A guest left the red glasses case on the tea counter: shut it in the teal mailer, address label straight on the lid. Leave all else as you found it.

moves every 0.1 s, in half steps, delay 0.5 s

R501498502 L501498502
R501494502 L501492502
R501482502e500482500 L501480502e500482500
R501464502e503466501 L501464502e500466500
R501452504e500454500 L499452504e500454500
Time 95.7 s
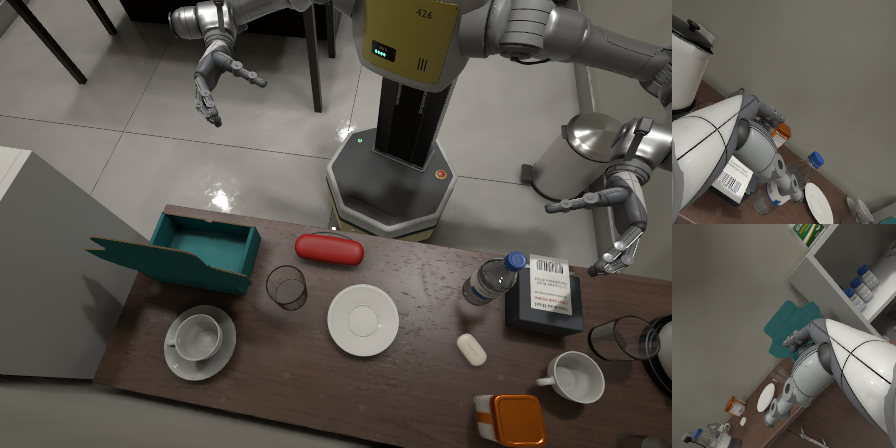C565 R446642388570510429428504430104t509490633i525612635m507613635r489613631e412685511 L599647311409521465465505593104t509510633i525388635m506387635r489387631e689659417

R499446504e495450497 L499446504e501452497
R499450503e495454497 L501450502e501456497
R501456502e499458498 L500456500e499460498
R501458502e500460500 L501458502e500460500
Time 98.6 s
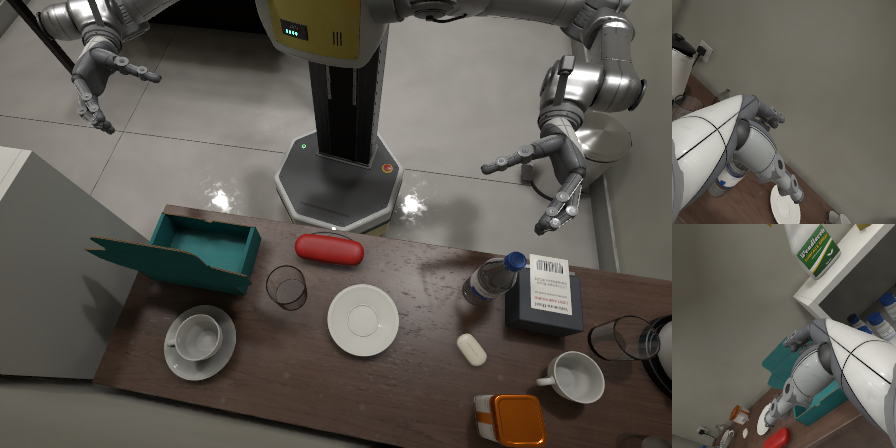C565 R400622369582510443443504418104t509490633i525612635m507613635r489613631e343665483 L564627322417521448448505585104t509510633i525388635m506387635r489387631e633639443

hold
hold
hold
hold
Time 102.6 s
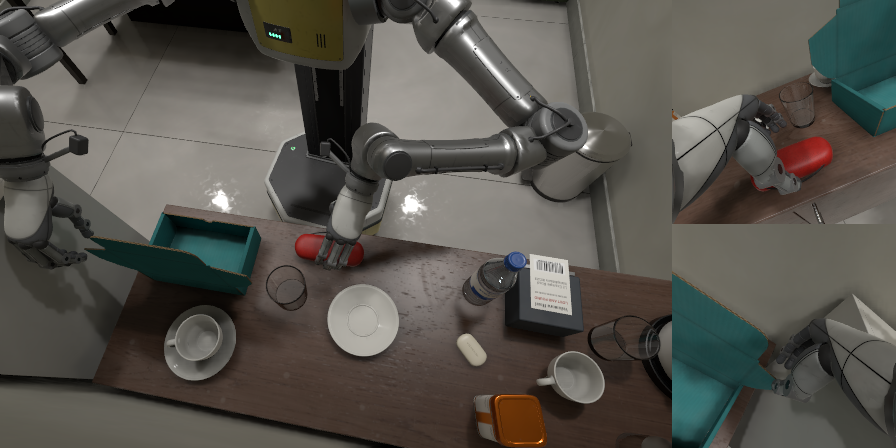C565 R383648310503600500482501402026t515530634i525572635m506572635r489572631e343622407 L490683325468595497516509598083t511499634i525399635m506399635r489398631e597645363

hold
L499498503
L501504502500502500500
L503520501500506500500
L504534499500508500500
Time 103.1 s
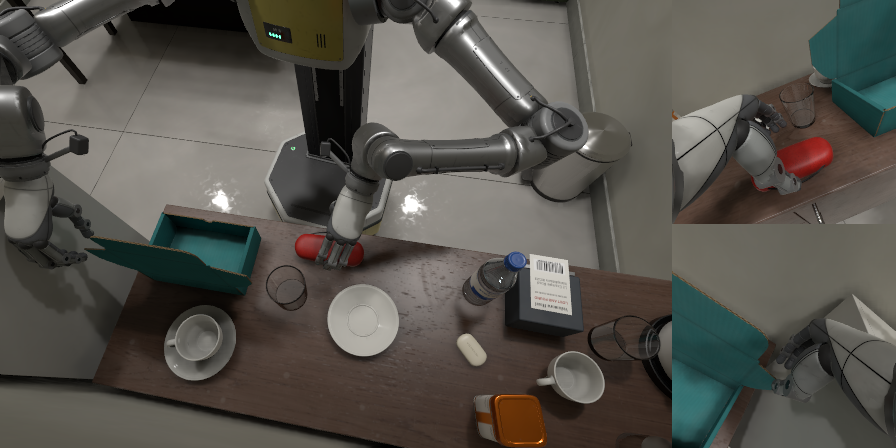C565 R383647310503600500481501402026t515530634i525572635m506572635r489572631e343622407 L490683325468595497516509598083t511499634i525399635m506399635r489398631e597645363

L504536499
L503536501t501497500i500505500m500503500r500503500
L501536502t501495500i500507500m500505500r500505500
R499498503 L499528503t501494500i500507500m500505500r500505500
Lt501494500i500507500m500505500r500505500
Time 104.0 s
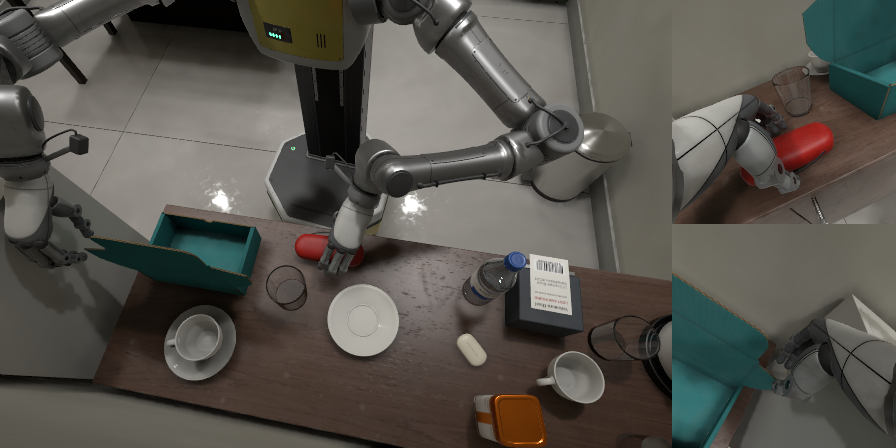C565 R383647310503600500481501402026t515530634i525572635m506572635r489572631e343622407 L491695325468595498520508598073t511494634i525406635m506403635r489403631e599649366

Lm500505500r500505500
Lm500505500r500505500
Lm500505500r500505500
Lt500495500i500502500m500501500r500504500
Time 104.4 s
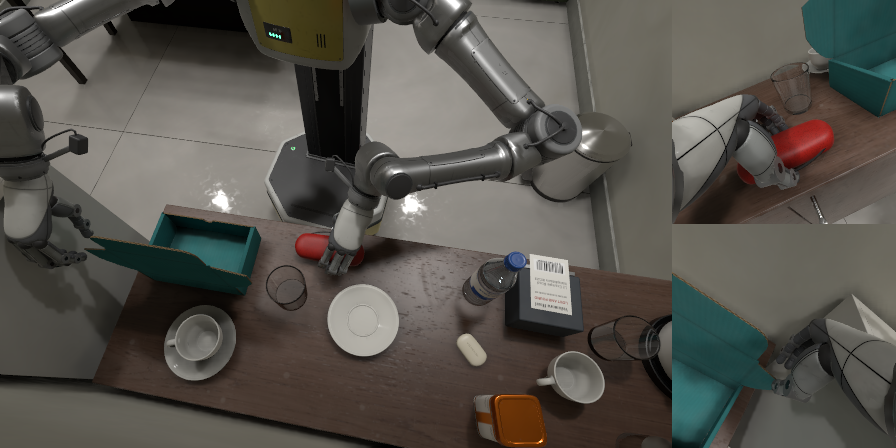C565 R383647310503600500481501402026t515530634i525572635m506572635r489572631e343622407 L491695325468595498520509598062t512489634i525412635m506409635r489409631e599650366

L501486502t501486499i500506500m500501499
L501458502t502477498i499511499m500503499
L499432503t502476497i499512499m500506498r500503500
L499414503t501477497i499513499m500508499
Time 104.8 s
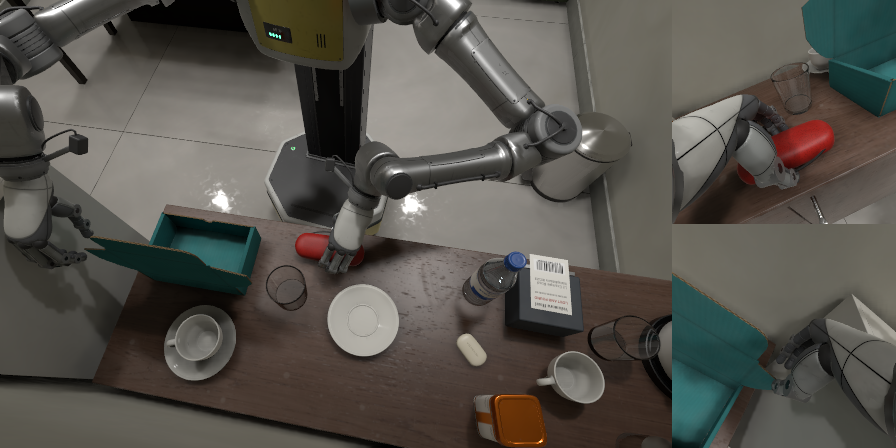C565 R383647310503600500481501402026t515530634i525572635m506572635r489572631e343622407 L491695325468595498520509598061t512490634i525412635m506414636r489415631e599650366

L501410502t501478497i499514499r500504499
L501424502t501478497r500504499
L501446502t501478497
L499474503t501477497
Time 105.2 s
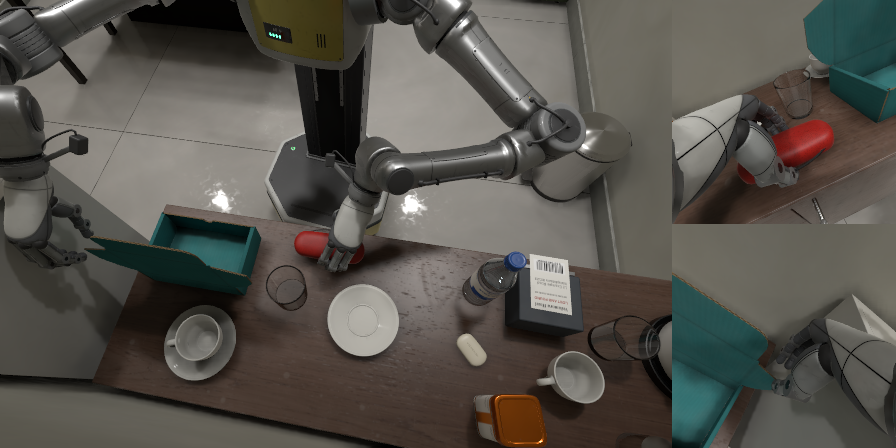C565 R383647310503600500481501402026t515530634i525572635m506572635r489572631e343622407 L491687325468595498520509598057t513486634i525413635m506414635r489415632e599645364

L499492503t501477497
Lt501477497
Lt501477496
L490498501t501477496
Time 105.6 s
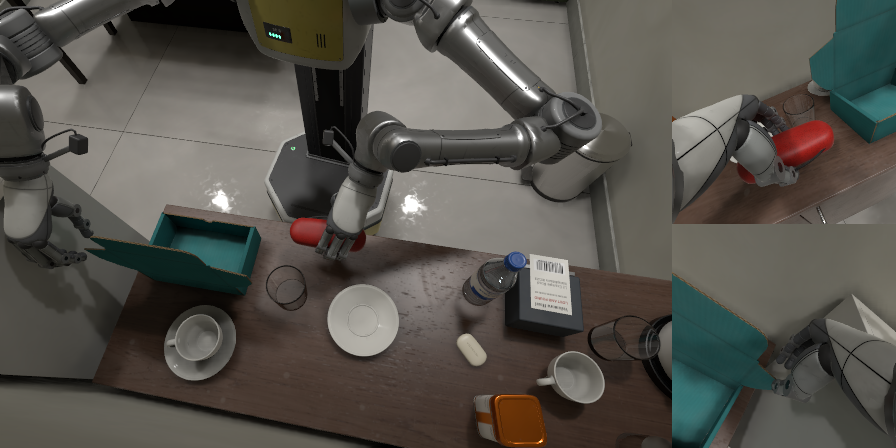C565 R383647310503600500481501402026t515530634i525572635m506572635r489572631e343622407 L491672325468595498520509598056t512487634i525414636m506415635r489416631e599636361

L460496500498500501500t501477496
L430494499496500501500t501477497
L403492499496498501500t501477497
L389494499496498501500t500477497e377538436
L382492499496498499500t500477497e371538442
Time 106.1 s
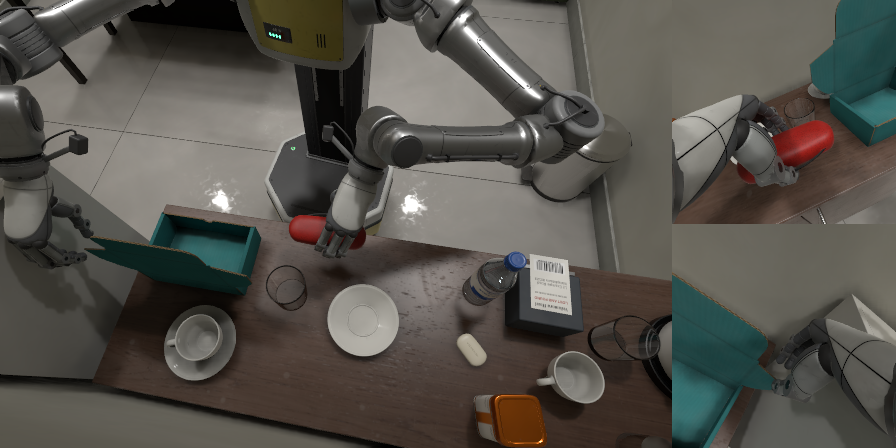C565 R383647310503600500481501402026t515530634i525572635m506572635r489572631e343622407 L490671325468595498520509598056t512487634i525414636m506415635r489416631e598636360

L382492499496498499500t500477497e369526451
L383494501496498501500t500477496
L383498501t500477496
L382500499496500501500t500477496
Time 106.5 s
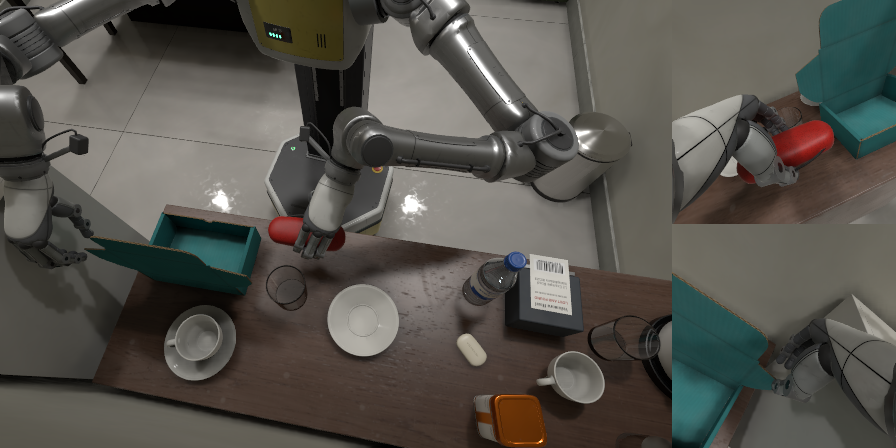C565 R383647310503600500481501402026t515530634i525572635m506572635r489572631e343622407 L474670324467594496519510598056t512487634i525414636m506415635r489416631e578643348

L387504500t500477497e388510491
L398508500t500477497
L418520500t500477497
L453540498t500477497
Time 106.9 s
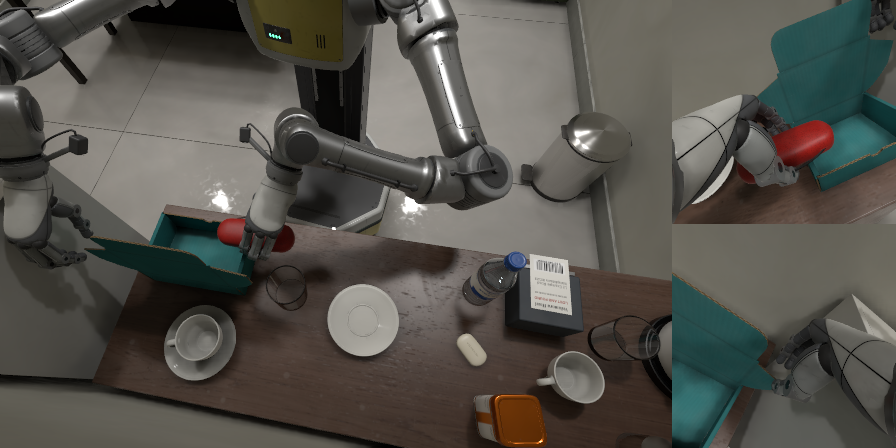C565 R383647310503600500481501402026t515530634i525572635m506572635r489572631e343622407 L448670323468594494518512598056t512487634i525414636m506415635r489416631e550647339

L482558497t500477496
L499568496t500477496e505544517
L503566497t500477497e508544519
L504554499t500477497
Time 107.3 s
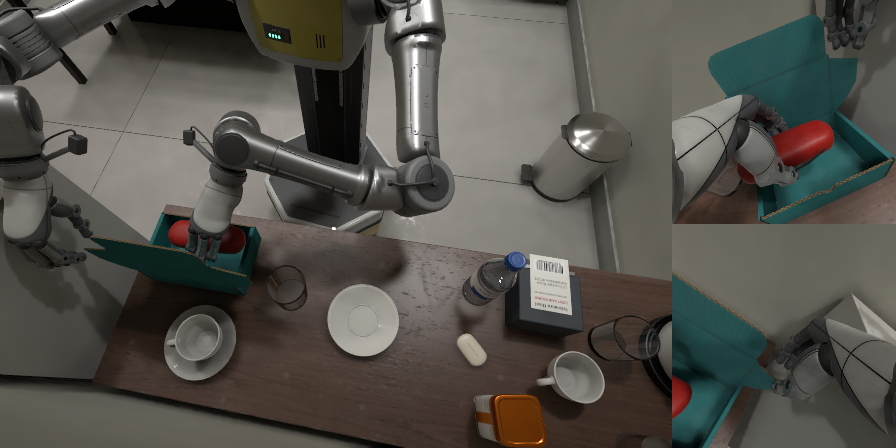C565 R383647310503600500481501402026t515530634i525572635m506572635r489572631e343622407 L424671323468595493518513597056t512487634i525414636m506415635r489416631e528648338

L503540501t499477497
L503530503t499477497r500503500
L503520501t499486498i500507499m500504499r500502500
L504510501t500498500i500501500m500501500r500501500
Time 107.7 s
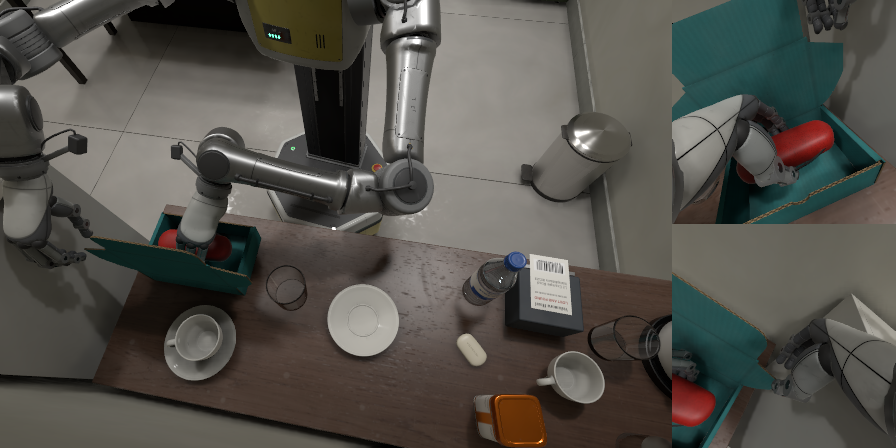C565 R383647310503600500481501402026t515530634i525572635m506572635r489572631e343622407 L419685322468594493518514597056t512487634i525414636m506415635r489416631e527655341

Lt500501500i500499500m500499500r500499500
hold
Lt500499500i500499500m500499500r500499500
Lt500499500i500499500m500499500r500499500
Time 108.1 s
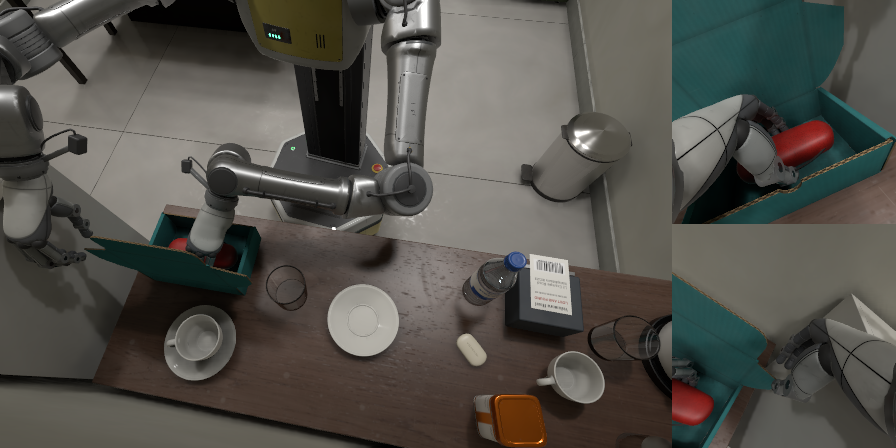C565 R383647311503600500481501402026t515530634i525572635m506572635r489572631e343622407 L419693322468594493518514597056t512487634i525414636m506415635r489416631e528659343

Lt500503500i500496500m500496500r500495500
Lt499504500i500494500m500492500r500492500
Lt500503500i500496500m500494500
Lt500499500m500497500
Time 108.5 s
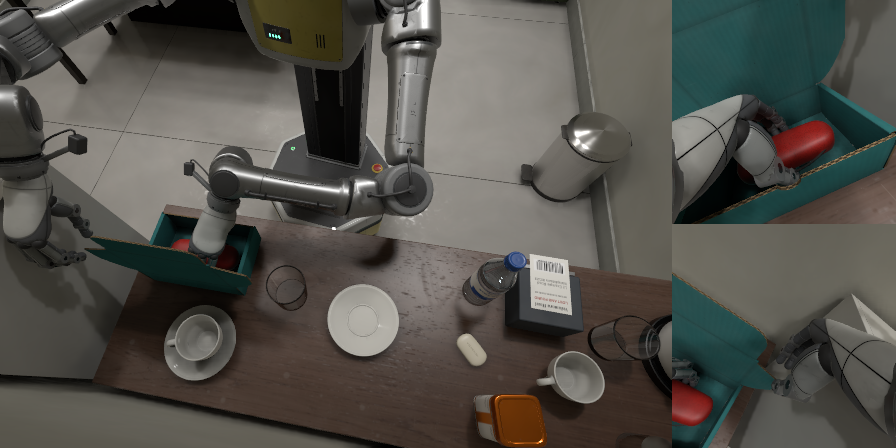C565 R383647311503600500481501402026t515530634i525572635m506572635r489572631e343622407 L419694322468594493518514597061t512490634i525412636m506413636r489415631e528659343

L503488501
L503462501
L503438501t500497500i500502500m500503500r500503500e492474488
L505424503t501494500i500506500m500506500r500506500e491468486
L511414503t501491500i500509500m500509500r500509500e495458483
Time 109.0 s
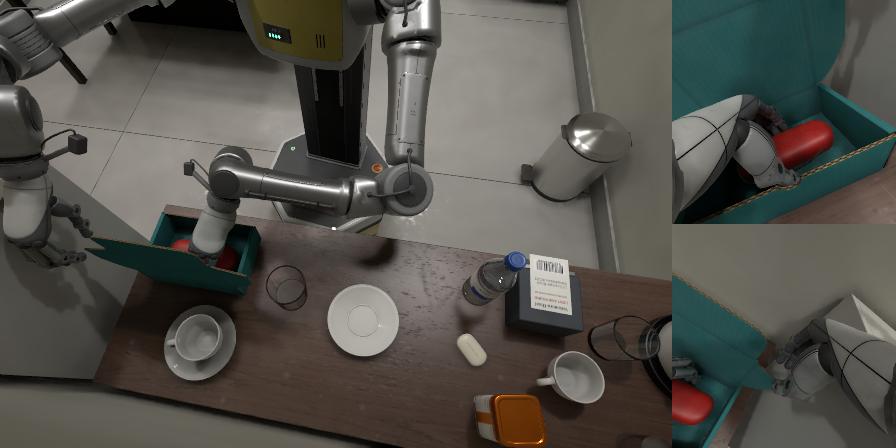C565 R383647311503600500481501402026t515530634i525572635m506572635r489572631e343622407 L419694322468594493518514597070t511493634i525407636m506407636r489407631e528659343

L527404500501500497500t502490500i500510500m500511500r500511500e506448479
L545402496502498493500t502489500i500511500m500511500r500511500e516442478
L566410490503498489500t502490500i500511500m500511500r500511500e533440479
L581420485503500484500t501491501i500506500m500506500r500505500e549442483
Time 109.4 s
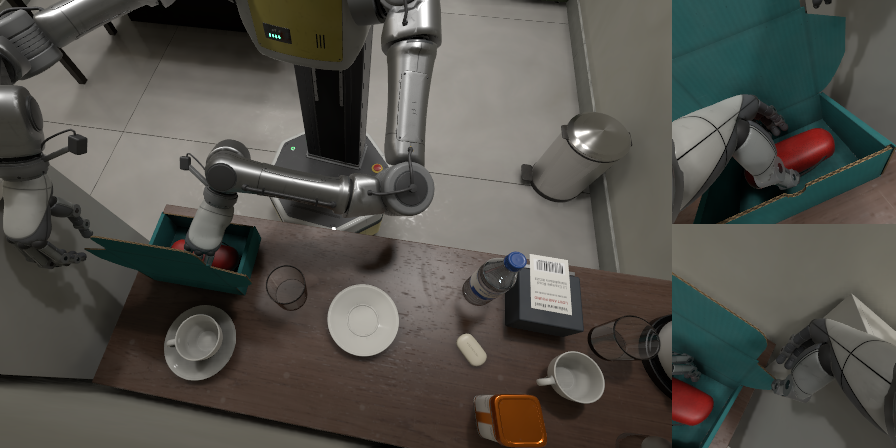C565 R383647311503600500481501402026t515530634i525572635m506572635r489572631e343622407 L420685322467594493518514597066t512490634i525408636m506408636r489408631e527654340

L588426481507500483500t500498500i500505500m500505500r500505500
L585428476507500481500t500497500i500503500m500503500e557420487
L578434467507500481500t500498499i500503499e551414490
L559450454507500481500t501491498i499505499m500503499
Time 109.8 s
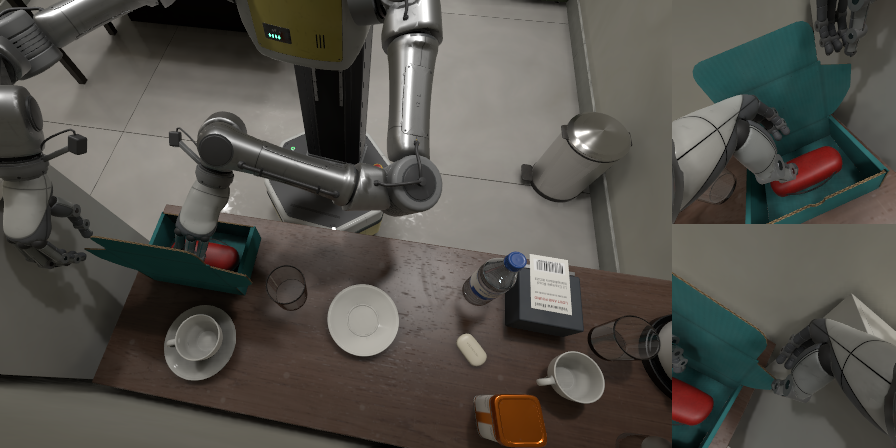C565 R383647311503600500481501402026t515530634i525572635m506572635r489572631e343622407 L427665321470595493518513598041t514478634i525421636m506421636r489421631e531642336

L524478436505500482500t500499500i500501500m500500499
L496498428503498484500t500497500i500502500m500501500
L486508435503498489500t499503501i501498500m500499500
L488508454502500493500
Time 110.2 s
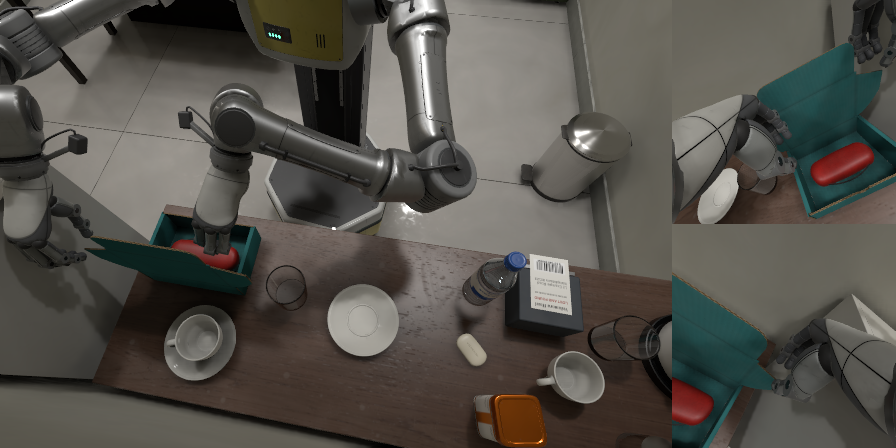C565 R383647310503600500481501402026t515530634i525572635m506572635r489572631e343622407 L445650317482598497519507598029t515473634i525427636m506428636r489428631e543625333

L497504478
L501500496
hold
hold
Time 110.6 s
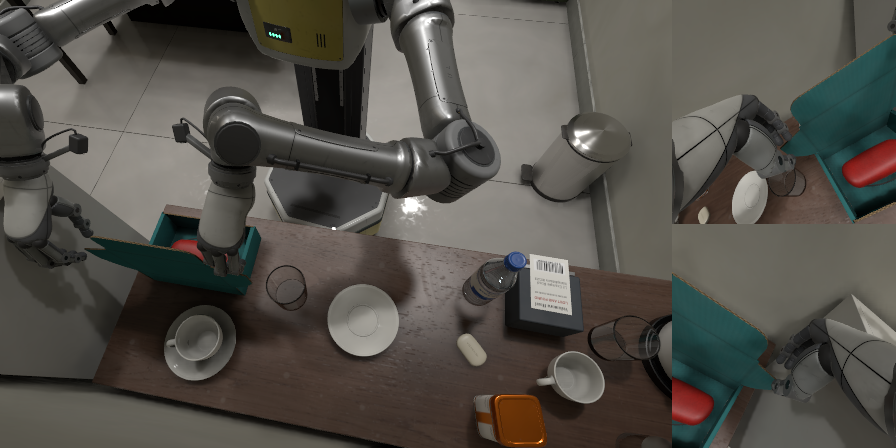C565 R383647310503600500481501402026t515530634i525572635m506572635r489572631e343622407 L449646303495600501519500598023t515468634i525430635m506429635r489428631e540619332

R506516498 L501518502
R510534497 L503536501498500501500e501530502
R508542498 L503542501e505534503
R504538501t500502500i500499500m500498500r500498500 L503540501t500498500m500501500r500502500e503530503
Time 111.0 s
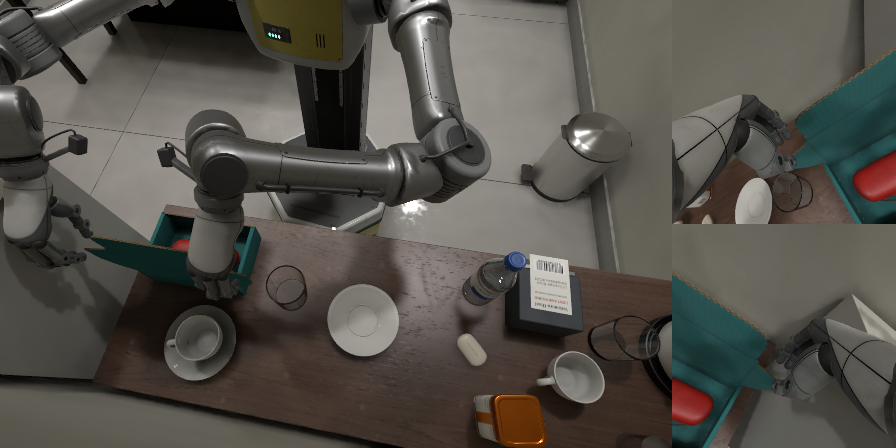C565 R383647311503600500482501402026t515530634i525572635m506572635r489572631e343622407 L448647298497600502519499598025t515470634i525428635m506428635r489428631e539619332

R501528502t501505500i500495500m500495500r500495500 L503530503t501495500i500504500m500504500r500505500
R501520504r500495500 L503522503r500505500
R501510504t501504500i500495500m500495500r500495500 L503510501t501496500m500504500r500505500
R503502501t501504500i500495500m500495500r500495500 Lt501496500i500504500m500504500r500505500
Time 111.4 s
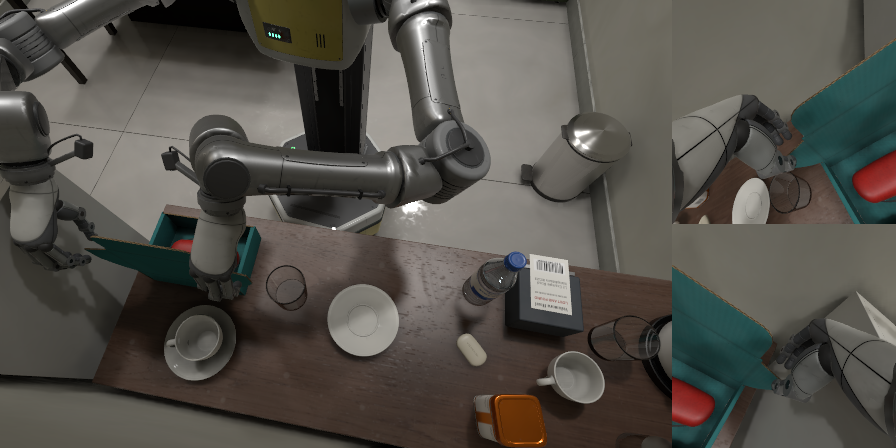C565 R384652310503600500482501402026t515530634i525572635m506572635r489572631e343625407 L448652298497600501519500598026t515470634i525428635m506428635r489428631e540623332

Ri500495500m500495500r500495500 Lm500504500r500505500
Rt501504500i500495500m500495500r500495500 Lt501496500i500504500m500504500r500505500
Rt501504500i500495500m500495500r500495500 Lt501496500i500504500m500504500r500505500
Ri500495500m500495500r500495500 Li500504500m500504500r500505500
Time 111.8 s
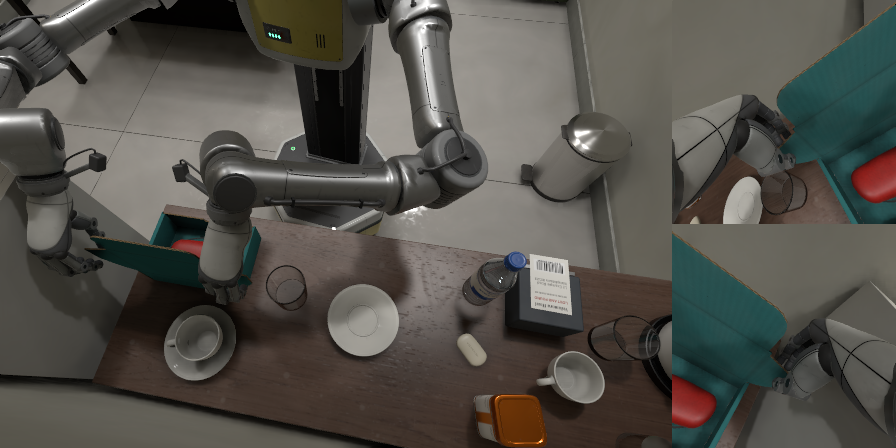C565 R384658310503600500482501402017t516534634i525567635m506567635r489568631e343627408 L448658298497600501519500598018t516466634i525432635m506432635r489433631e541626333

Rt501504500i500495500m500495500r500494500 Lt501496500i499504500m500504500r500505500
Rt501504500i500495500m500496500 Lt501496500i499504500m500504500
R501498504500506500500t500503499i500498499m500499499r500496500 L501498504500494500500t500501500i500504500m500504500r500501500
R502498506500514500500t501511496i499495497m500498498r500496500 L502498508500486500500i500504500m500504500
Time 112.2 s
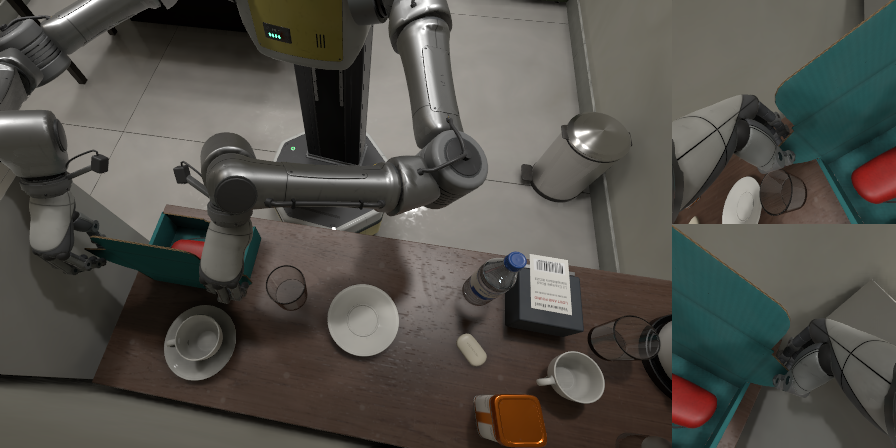C565 R384659310503600500481501402007t517538634i525561636m506561635r489562632e343627407 L448659298497600501519500598009t517462634i525436635m506437635r489439631e541626333

R503498510502522499500t502518493i498492496m500496497r500497498 L503498510502478499500t500496499i500501500m500500499r500502499
R505498511504528499500t502520492i498491496r500495498 L502498512504470501500t501487496i499504498m500501499r500503499e476488497
R505498511507532496500t502517494i498492497 L500498513507466502500t502480493i498507496m500502498e475466495
R508496512511536495500t501517494m499495498r500496498 L500498515511464501500t502479492i498509496m500505498r500504498e474454496
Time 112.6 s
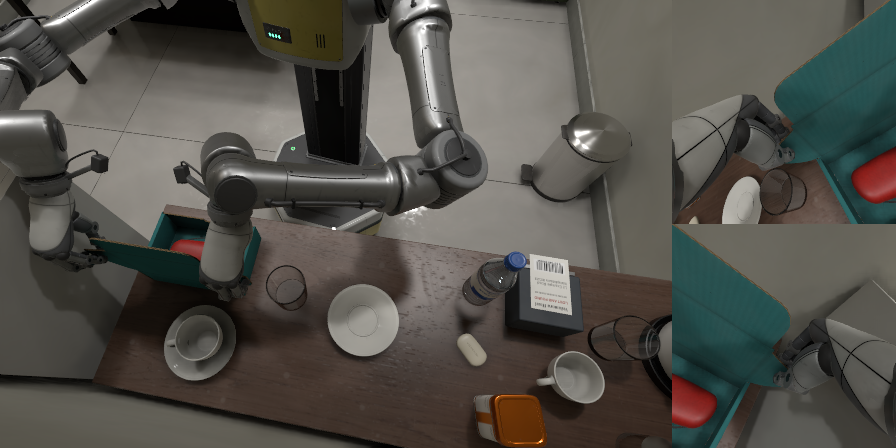C565 R384658310503600500481501402000t517540635i525557636m506557636r489556632e343627407 L449659298497600501519500598001t517459635i525441635m506442635r489443632e540626333

R510496512512542492500t502519493i498491496r500495498e524496469 L500498513513458502500t502481493e467454496
R510498512513548490500t502519492e516500478 L498498515516452505500t502481493r500505498e464458499
R512498511513550488500t502519492r500496498e527502466 L497498516517448507500t502482493r500504498e466462498
R514496510513550488500t502519493e530500468 L496498514518448509500t502481493e468464504
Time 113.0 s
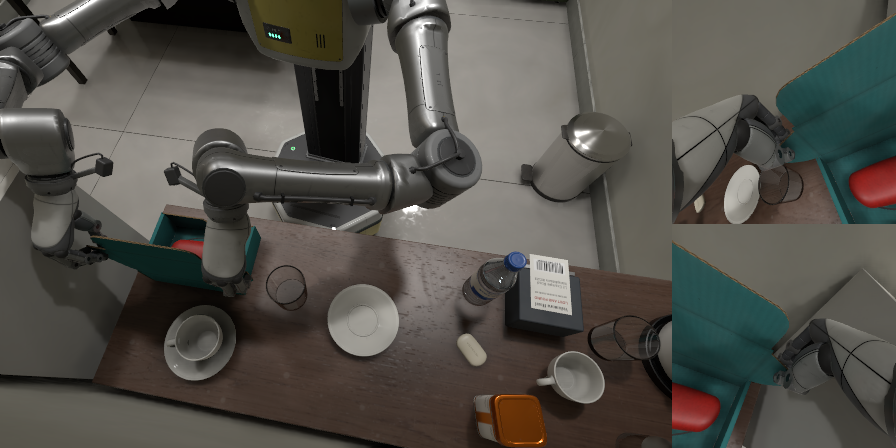C565 R384659311505600501464503407000t517542634i525556635m507557635r489556632e344626405 L449659300496600503500497600000t517458634i525443635m506442635r489443632e536622332

R514498510512550484500t501519493e521486474 L495498512516448512500t501481493r500503499e478470503
R516498510509550482500t501519493e515472481 L494498514512448513500t501481493r500502499e478474503
R516498510506550486500t501519492i498490496r501498499e512466484 L492498515510448513500t501481493e478472503
R516498510502550487500t501519492e508466487 L490498514509450514500t501481493e484474503
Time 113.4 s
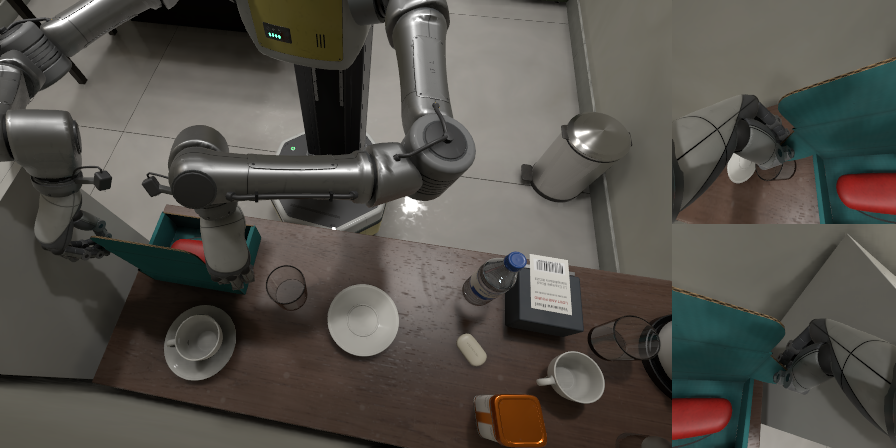C565 R386659314513599507437514424000t517542634i524556635m506556635r488555632e348625400 L448659303491599511468487594000t517457634i524443635m507443635r489444631e530613332

R516498510498548488500t501519492r500499500e506468492 L490498514502452512500t501481493r500501500e480470504
R518498509495546491500t501519493e505468494 L488500516497452509500t501481493e480480504
R519500513491544492500t501520493e501476497 L489500520492456509500t501481492i498511495e476484503
R517502516486538494500t501519493e497492503 L489502520487460506500t501481492e476478505
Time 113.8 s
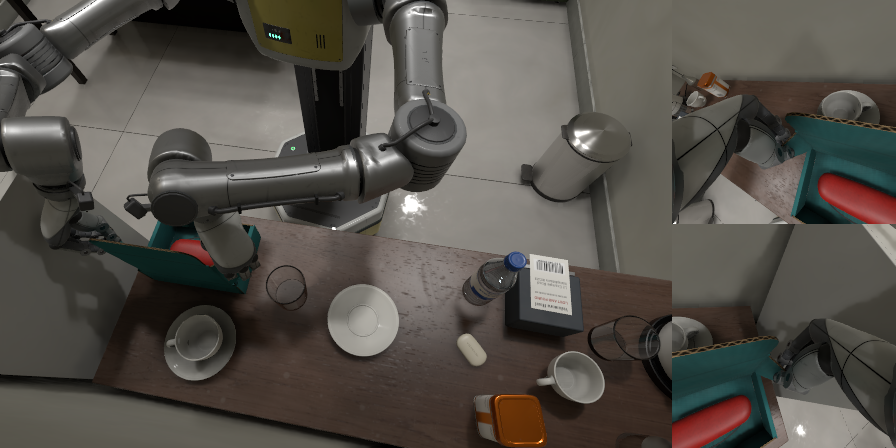C565 R388659316527596507416527453000t517542634i525557635m506556635r488554631e351620397 L447659306478596515437474573000t517457634i524442635m507443635r489445631e527606332

R517504520482530495500t501519492 L493506523483468505500t501481492e480486504
R515506522475522495500t501520492 L494506527476476505500t501481493e484494503
R513512527469510495500t501520492 L499512532468486504500t501481493e486496502
R510516532463500497500t501520492 L501516537463494501500t501481493e481480506
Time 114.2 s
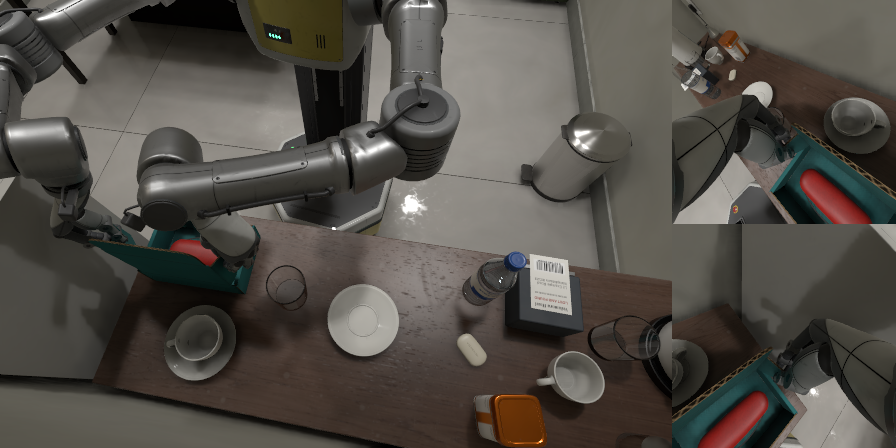C565 R391659317534594493407533485000t517541634i524557635m506556635r488553631e350613397 L444659308467594504417469546000t517457634i524442635m507442635r489445631e523600333

R507522537459496496500t501520492 L502522539458498500500t501481493e469472510
R507526537457494497500t501520492 L504526539456496501500t501482493e459482511
R508528533457494497500t501520492 L502530535456496501500t500482493e442482516
R509530529458492499500t501520492 L503532530458496500500t500482493e426476523
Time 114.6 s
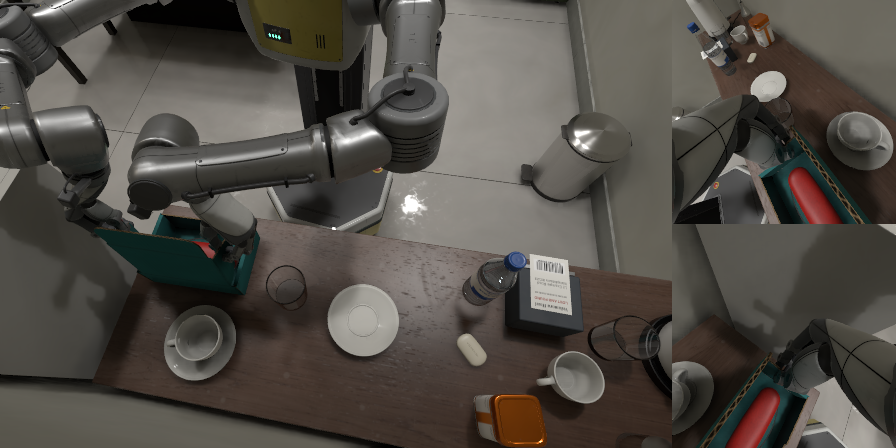C565 R394660320533590471406534499000t517541634i524557635m506557635r488553631e346616402 L443660312465592482409472531000t517457634i524442635m507443635r489445631e520597334

R506530525462490499500t501521492 L504532528460498498500t500482493e418480527
R505526522467488502500t501521492 L505530522463500497500t500482493e419490529
R505520517474486504500t501521492 L505524515471502494500t500482493e431492528
R505514511482488503500t501521492 L505518511481504493500t500482493e445492525
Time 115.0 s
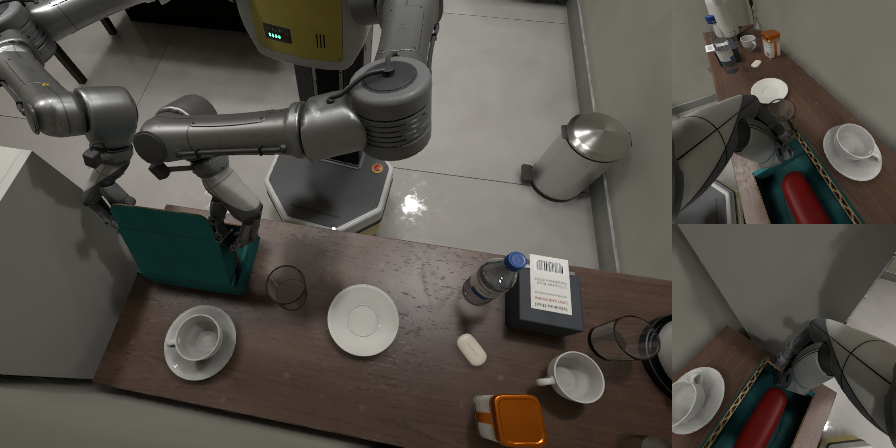C565 R395665327534577446406532487000t517540634i524557635m506557635r488553631e337622415 L444665318466582453408482535000t517457634i524442635m507443635r489445631e512591336

R504508507490492501500t500521492 L504510505491502497500t500482493e467494516
Rt500522492 Lt500482493i499511496
Rt500522492 Lt500482492
Rt500522492 Lt500482492
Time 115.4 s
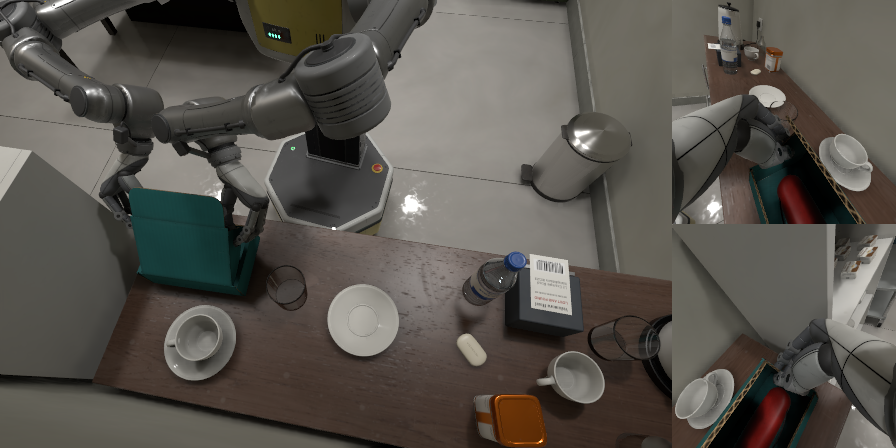C565 R395671331536562430407525473001t517540634i525557635m506558635r488554631e333628425 L445670323468565431408494538000t517457634i524442635m507443634r489445631e496587343

Rt500517494i499491497m500496499 Lt500482492
Rt500506498i500497499m500499499 Lt500481493
Rt500499500i500501500m500501500r500501500 Lt499481493
Lt499481493
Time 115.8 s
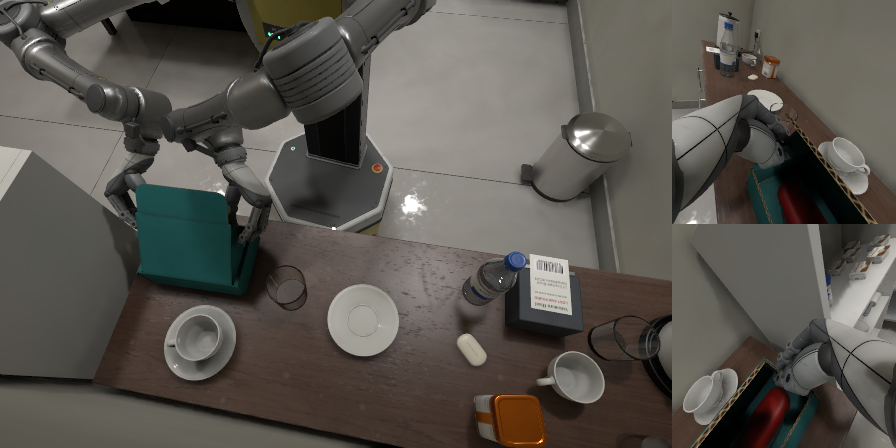C565 R395672332537558427407521469002t517540634i525558635m506558635r488553631e333630426 L445672323468561428408499539000t517457634i524442635m507443634r489445631e491586345

Ri499500500m500501500r500502500 Lt499482492
Rt500499500i499500500m500501500 Lt499482492
Rt500498499i500502499m500503500r500503500 Lt499482492
Rt499496499i500507499m500506500r500507500 Lt499482493
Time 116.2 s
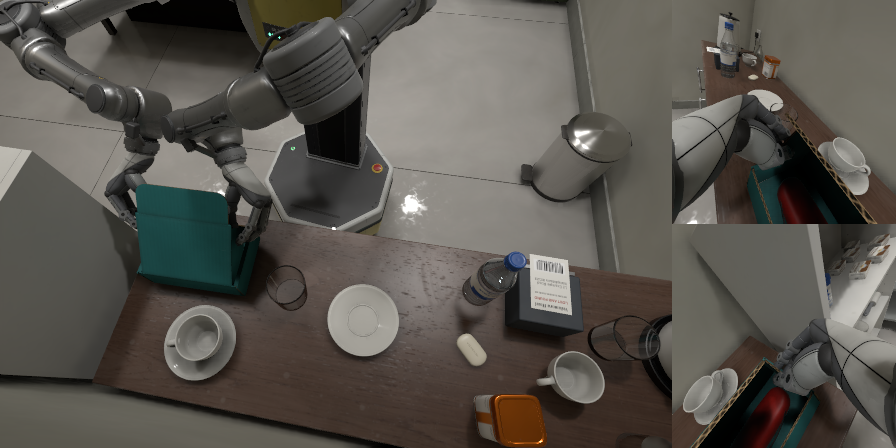C565 R395672332538558427407521469004t516538635i525559636m506558635r488553631e333630427 L445672323469562428408499539000t517457634i525442635m507443634r489445631e491586345

Ri500507499r500509500 Lt499482493
Rt500499500i500505500r500509500 Lt499482493
R503494503t500499500i500502500m500503500r500507500 Lt499481493
R506478519t499497500i500504500m500506500r500508500 Lt499481493
